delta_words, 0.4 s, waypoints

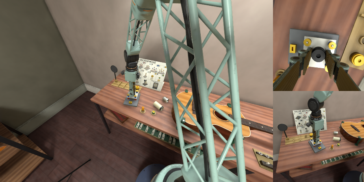R -36 574 621, 0 100 0, 23 0 97, 41. Base. Head -5 42. Camera 653, 0 67 74, 100 0 0

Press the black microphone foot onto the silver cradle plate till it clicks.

R up 2 tipaway 0 open 12 B500500500
